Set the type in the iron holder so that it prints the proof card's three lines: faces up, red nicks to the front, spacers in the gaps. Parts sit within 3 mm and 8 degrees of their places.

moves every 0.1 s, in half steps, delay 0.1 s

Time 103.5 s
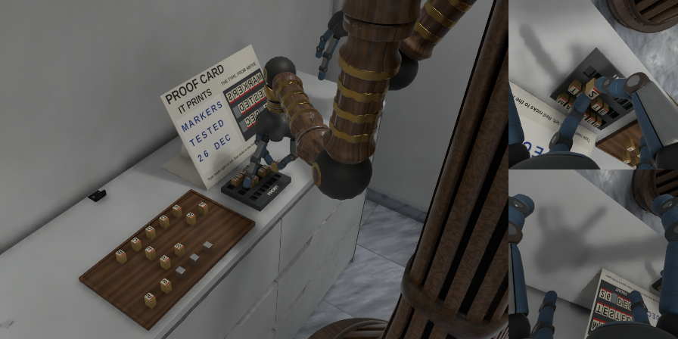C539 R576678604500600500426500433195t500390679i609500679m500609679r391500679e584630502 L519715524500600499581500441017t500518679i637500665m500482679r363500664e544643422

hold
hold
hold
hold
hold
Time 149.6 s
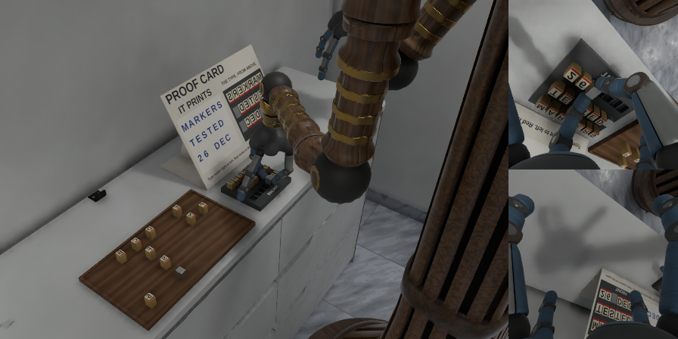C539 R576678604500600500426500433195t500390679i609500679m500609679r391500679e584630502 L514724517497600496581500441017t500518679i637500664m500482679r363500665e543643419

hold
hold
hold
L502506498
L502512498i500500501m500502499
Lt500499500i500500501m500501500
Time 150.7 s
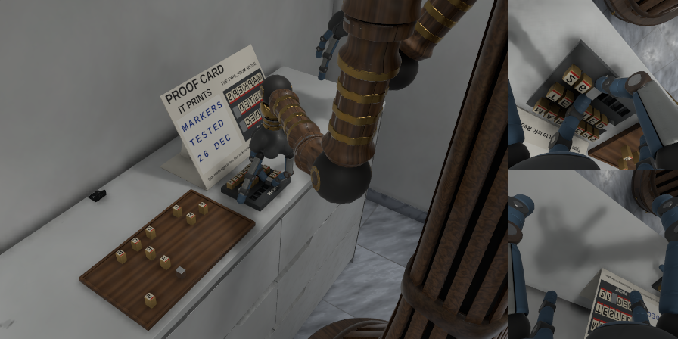C539 R576678604500600500426500433195t500390679i609500679m500609679r391500679e584629502 L514725517497600496581500441017t500519677i638500664m500482678r363500665e543643419

Lt500505502m500495502
L502500498t500505502m500495502
L502486498t500506502m501494502
L499472494t500505502m501495502
L483464477t500499500i504500497m500499500r496500497
L463466454i506500495m499501500r494500495
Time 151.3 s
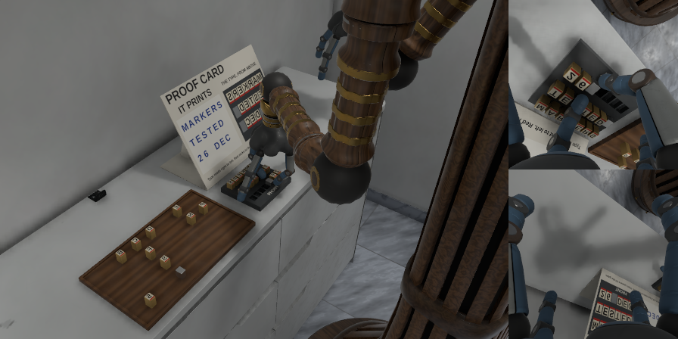C539 R576678604500600500426500433195t500390679i609500679m500609679r391500679e584630502 L514722516497600496581500441029t500525679i637500664m501476680r363500665e543643418

L447478435i507500495m499502499r493500495
L439492424i505500496r495500496e475496444
L432500419502500498500i503500498r497500497
L432500419
L432500419
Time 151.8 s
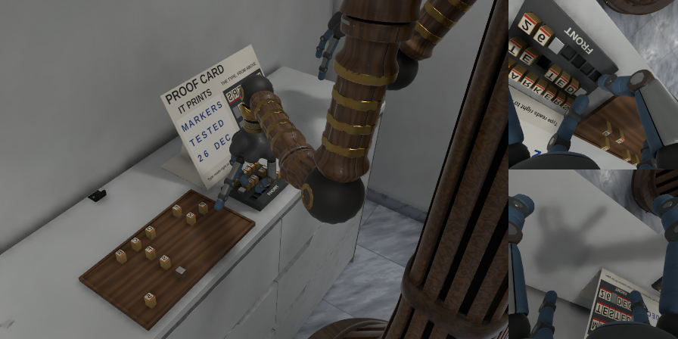C539 R576678604500600500426500433195t500390679i609500679m500609679r391500679e584630502 L500718500497600497581500441026t500523679i645500658m500477679r356500659e537642403

L434500421r499500499
L437498422502498500500e487490452
L436498420e487488454
L434500421502500500500e491490461
L434500421e493490465
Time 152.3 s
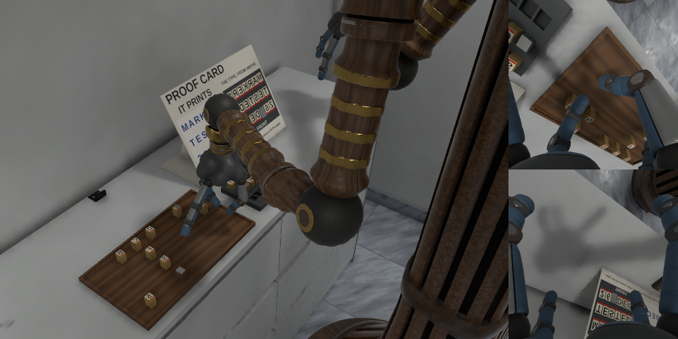C539 R576678604500600500426500433195t500390679i609500679m500609679r391500679e584629502 L481718478498600498581500441026t500523679i646500658m500477679r355500658e534639388

L436498420e492490469
L436498420500500500500e493490473
L436500420e494492477
L437498424502500500500e492494481
L440500428e491494485
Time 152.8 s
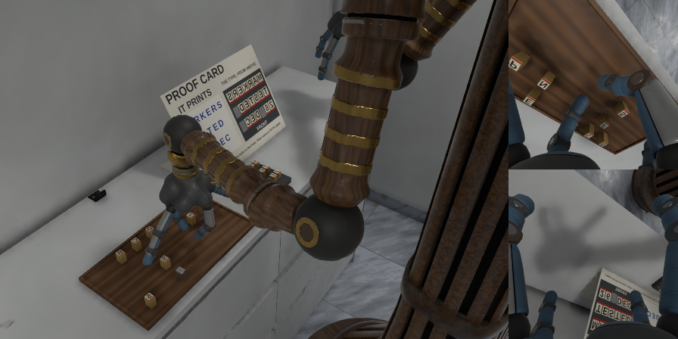C539 R575678604500600500426500433195t500390679i609500679m500609679r391500679e584629502 L462718456499600499581500441026t500523679i646500658m500477679r355500657e532636379

L447502433e490494490
L463506452500500500500e491496494
L476508472
L492506487
hold
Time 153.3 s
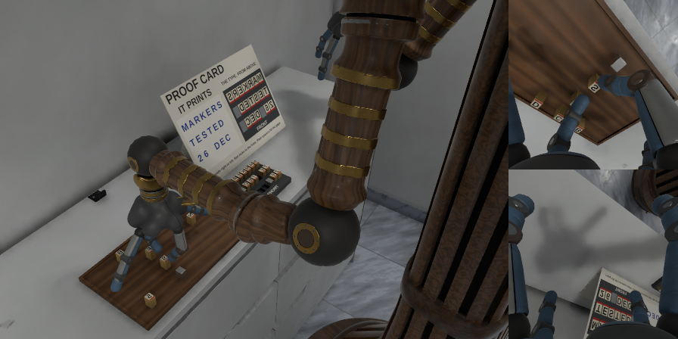C539 R575678604500600500426500433195t500390679i609500679m500609679r391500679e584630503 L449719441501600500581500441026t500523679i646500658m500477679r355500657e529635376

L504498499
hold
hold
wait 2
L504498501
hold
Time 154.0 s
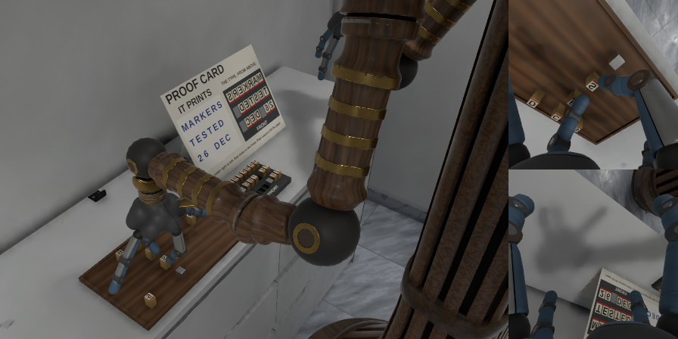C539 R575678604500600500426500433195t500390679i609500679m500609679r391500679e584630503 L449720440500600500581500441026t500523679i646500658m500477679r355500657e529635376

hold
hold
L506508499
L506520499
L504520499
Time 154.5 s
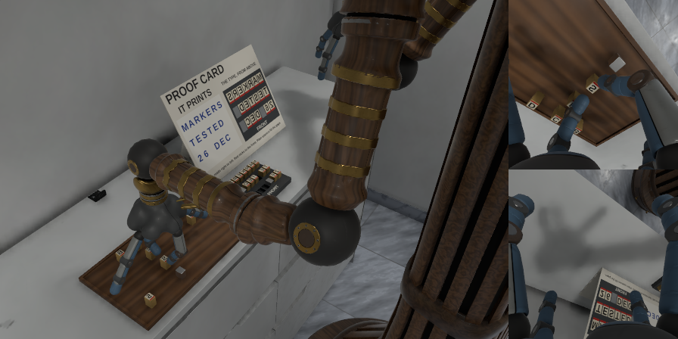C539 R575678604500600500426500433195t500390679i609500679m500609679r391500679e584630503 L449721440500600500581500441026t500523679i646500658m500477679r355500657e530635376

L502512500
L504504499
L504500499
hold
Lt500497500m500503500
Lt500495500m500505500
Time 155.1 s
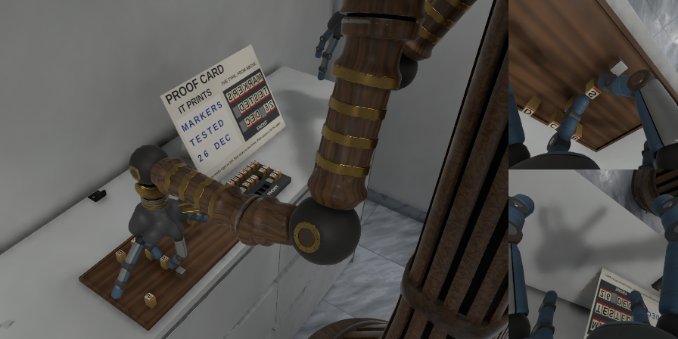C539 R575678604500600500426500433195t500390679i609500679m500609679r391500679e584630503 L449724440500600500581500441026t500523679i646500658m500477679r355500657e530635376

Lt500495500m500505500
Lt500499499m500501499
Lt500498498i498500501m500503498r502500502
Li497500503r503500503
L502496500i497500503r504500504
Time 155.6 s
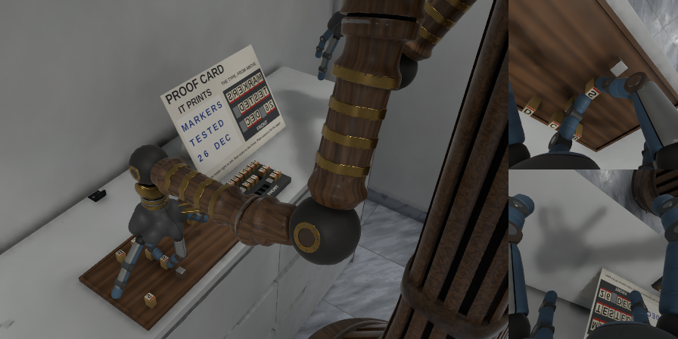C539 R575678604500600500426500433195t500390679i609500679m500609679r391500679e584630503 L449724440500600500581500441018t500519678i645500659m500481678r355500658e530635376

L502482500t500498500i494500505m500503499r505500504
L505466503i497500502r506500505
L518454519
L532450541
L547468565e501506518
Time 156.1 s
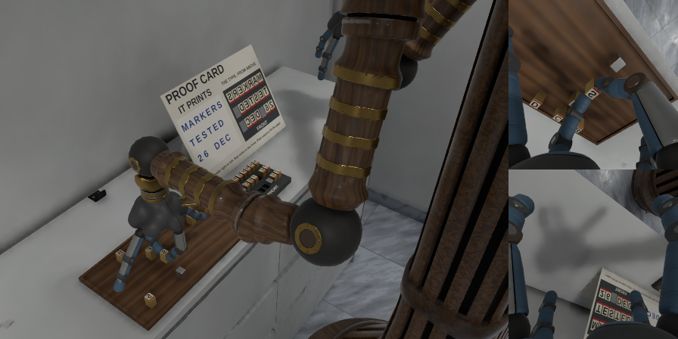C539 R575678604500600500426500433195t500390679i609500679m500609679r391500679e584630503 L450718442500600500581500441017t500518679i636500666m500481679r362500664e531635376

L557488579e502510530
L563498586e505514540
L561498586e506514542
L561498586e505514546
L563498584e507514550
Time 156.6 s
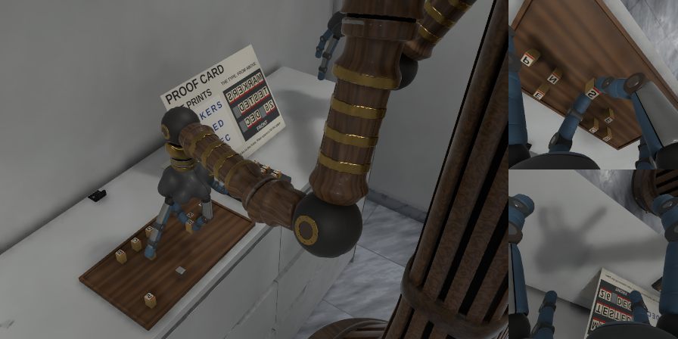C539 R575678604500600500426500433195t500390679i609500679m500609679r391500679e584629503 L465714463500600500581500441017t500518679i635500667m500481679r363500665e532637383

L563498584e508514553
L563500584e511514557
L561500584e513514561
L561498586e514512563
L563498584
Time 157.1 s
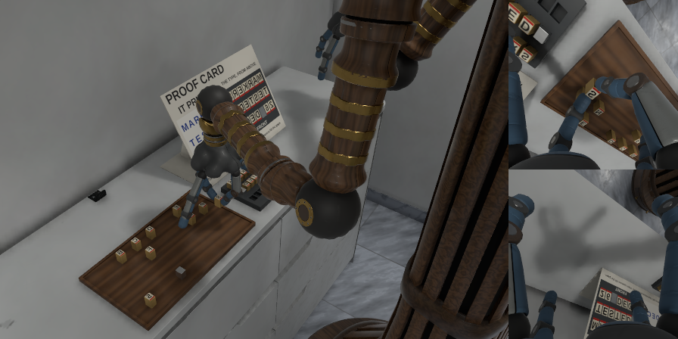C539 R576678604500600500426500433195t500390679i609500679m500609679r391500679e584630502 L481714487500600500581500441017t500518679i635500667m500481679r363500665e534641396

L563498584
L561496584
L560498582
L557500579
L552502570
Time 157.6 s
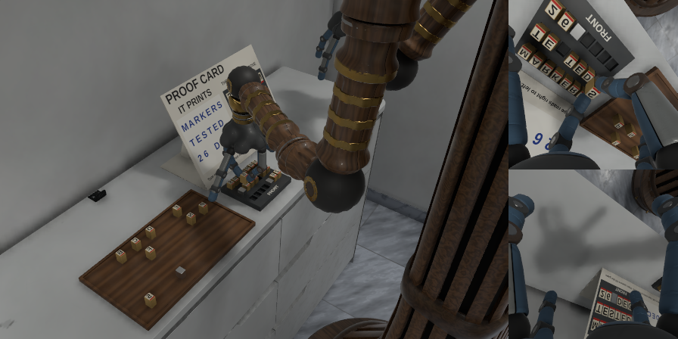C539 R576678604500600500426500433195t500390679i609500679m500609679r391500679e584630502 L498714510500600500581500441017t500518679i635500667m500481679r363500665e540643415

L538508550
L522512529
L510508512
hold
L502498498
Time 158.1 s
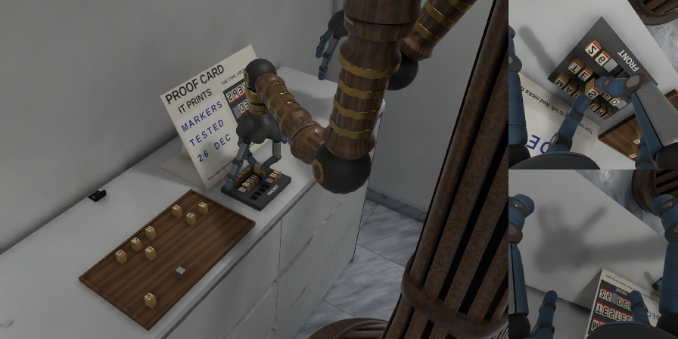C539 R576678604500600500426500433195t500390679i609500679m500609679r391500679e584630502 L506716523500600500581500441017t500518679i635500667m500481679r363500665e544643425

hold
L502500498
L502510498
L502518498
L502520498
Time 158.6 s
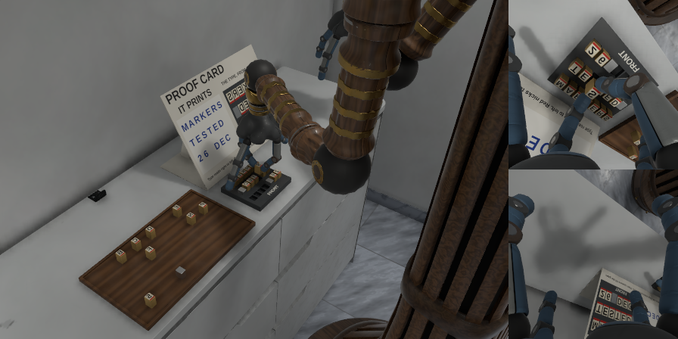C539 R576678604500600500426500433195t500390679i609500679m500609679r391500679e584630502 L507717523500600500581500441017t500518679i635500667m500481679r363500665e544643425

L502518498
L500516498
L500512498
hold
L502500498
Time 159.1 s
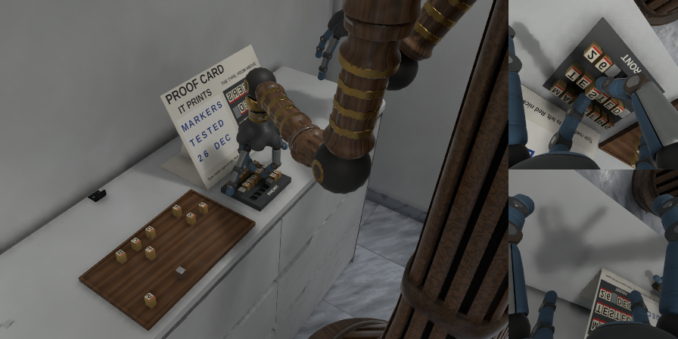C539 R576678604500600500426500433195t500390679i609500679m500609679r391500679e584630502 L506722523500600500581500441017t500518679i635500667m500481679r363500665e544643426

hold
hold
hold
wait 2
L499500496
hold
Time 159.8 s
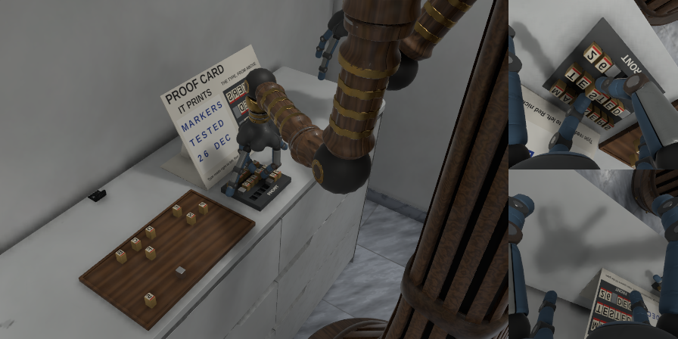C539 R576678604500600500426500433195t500390679i609500679m500609679r391500679e584630502 L507722523500600500581500441017t500518679i635500667m500481679r363500665e544643425

hold
hold
L502494498
L502486500
L502480500
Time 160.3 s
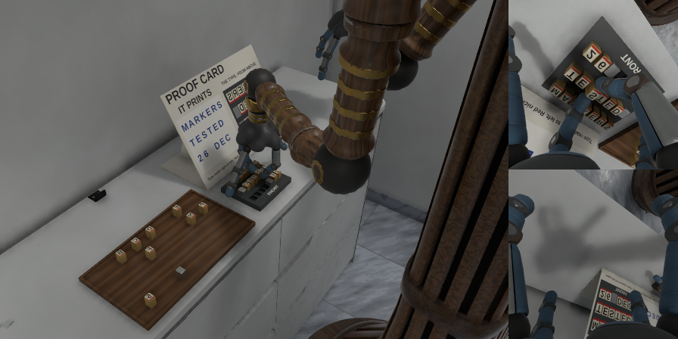C539 R576678604500600500426500433195t500390679i609500679m500609679r391500679e584630502 L506722522500600500581500441017t500518679i635500667m500481679r363500665e544643425

L502478498
hold
hold
L500498498
hold
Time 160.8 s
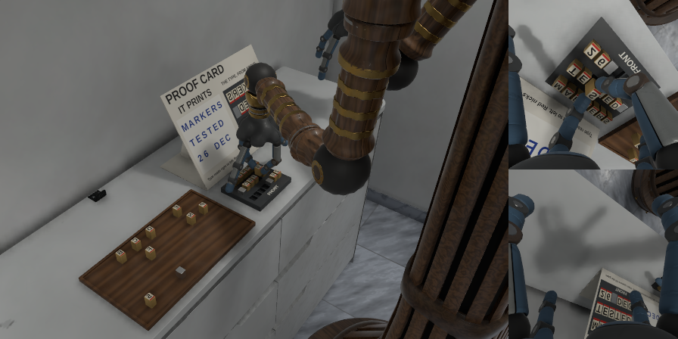C539 R576678604500600500426500433195t500390679i609500679m500609679r391500679e584630502 L506719522500600500581500441017t500518679i635500667m500481679r363500665e544643425

hold
hold
L501504496
L499510496
L499512496
L500514498
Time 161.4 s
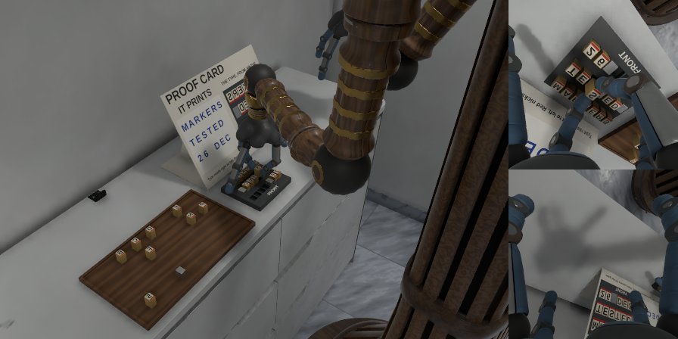C539 R576678604500600500426500433195t500390679i609500679m500609679r391500679e584630502 L506720522500600500581500441017t500518679i635500667m500481679r363500665e544643425

L502514498
L502510498
L502504500
L502502500
L502502502
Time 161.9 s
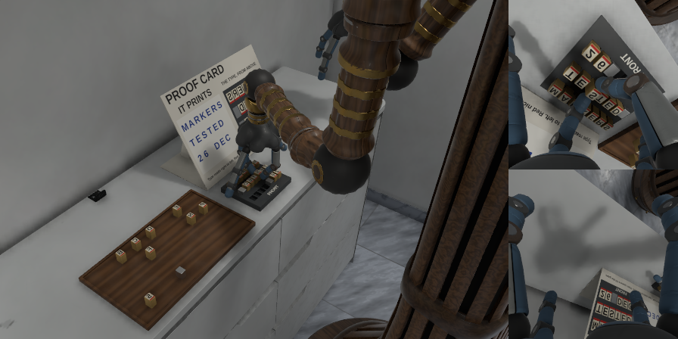C539 R576678604500600500426500433195t500390679i609500679m500609679r391500679e584630502 L506723522500600500581500441017t500518679i635500667m500481679r363500665e544643425

hold
L502500500
hold
hold
hold
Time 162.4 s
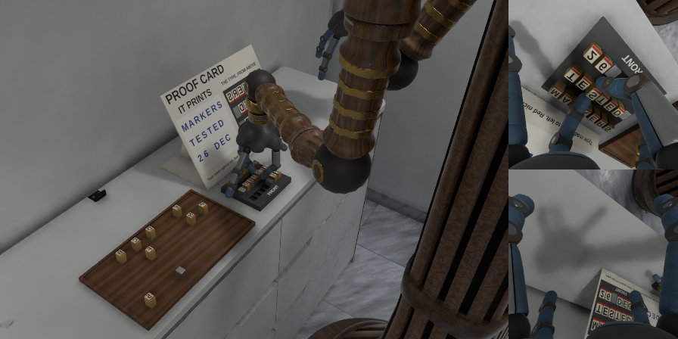C539 R576678604500600500426500433195t500390679i609500679m500609679r391500679e584630502 L506723523500600500581500441017t500518679i635500667m500482678r363500665e544643426

hold
L502500500i505500496m500501500
Lt500499500i502500499
L502500498t500501500i501500500m500499500
Lt500501500m500498500
Lt500502500i499500501m500497500
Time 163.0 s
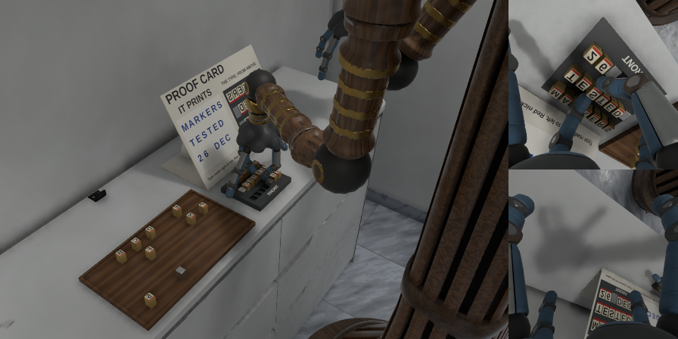C539 R576678604500600500426500433195t500390679i609500679m500609679r391500679e584630502 L506724523500600500581500441018t500519679i636500666m500482678r363500665e544643426

Lt500502499m500496500
hold
Lt500501500m500496501
L502496498m500495502
L500484498
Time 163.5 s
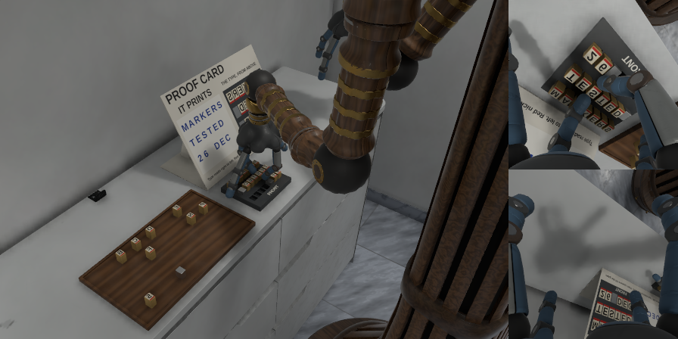C539 R576678604500600500426500433195t500390679i609500679m500609679r391500679e584630502 L507724523500600500581500441022t500522679i635500667m500480677r363500665e544643425

L495472493m500496502
L473470475i504500497m500500501r497500498
L449480455i507500494m500501500r494500495
L432490440i508500493r494500495
L423496435r496500496
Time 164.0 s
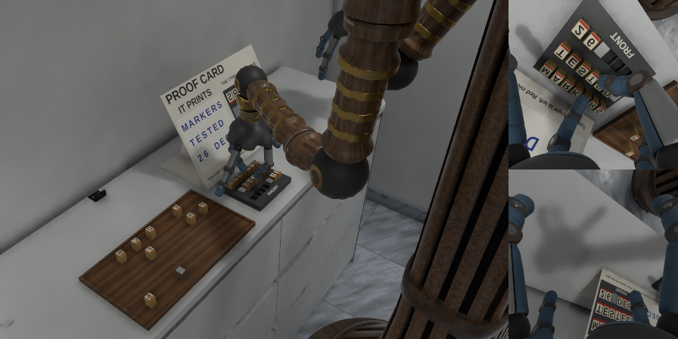C539 R576678604500600500426500433195t500390679i609500679m500609679r391500679e584630502 L498718516500600500581500441025t500522679i639500664m500477679r359500662e543643422

L420500434
L422498433i508500493r495500496
L422498433e489500484
L422500433i505500496
L425500437i503500497r496500496
